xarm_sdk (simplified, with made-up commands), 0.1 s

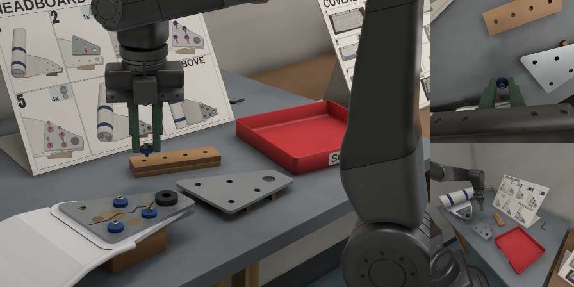R 395 198 98, 0 1 -100, -37 -93 -1, 20. Base. Camera -519 575 530, 81 -44 -40, -47 -88 1
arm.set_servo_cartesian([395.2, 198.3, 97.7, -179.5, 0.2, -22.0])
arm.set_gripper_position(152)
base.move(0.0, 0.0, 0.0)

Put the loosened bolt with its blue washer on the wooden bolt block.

arm.set_servo_cartesian([421.8, 150.3, 96.4, -180.0, 0.1, -47.0])
arm.set_gripper_position(0)
